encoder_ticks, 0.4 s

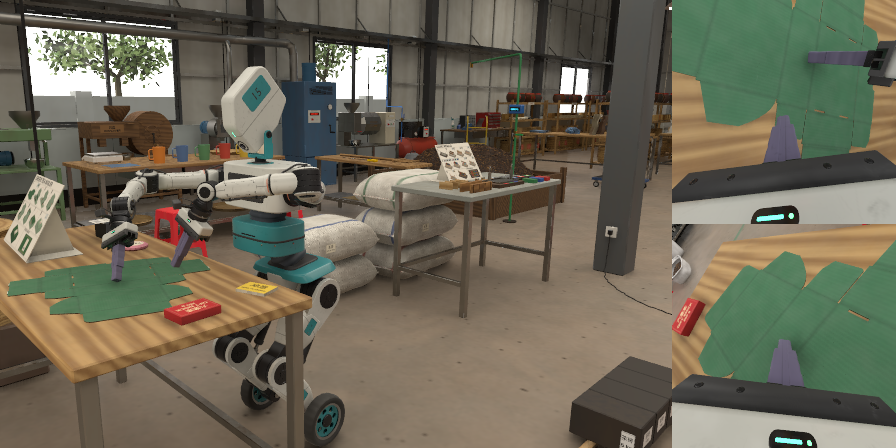R joints 92 26 -100 75 -81 41 -141, 648 -9 25, 39 53 -75, 25 -85 -47, 0. L joints 112 45 -109 107 -79 55 -119, 509 109 66, 27 -37 -89, -2 -92 38, 0. Torso joints 227. Base. Camera 1410 1633 556, -72 -67 -21, -68 73 0
3098,2341,911,2906,1121,2513,441,0,3319,2565,804,3269,1152,2674,697,0,227,0,0,2048

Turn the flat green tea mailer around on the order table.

3094,2339,907,2907,1113,2503,448,0,3336,2498,818,3344,1177,2690,828,0,227,0,0,2048
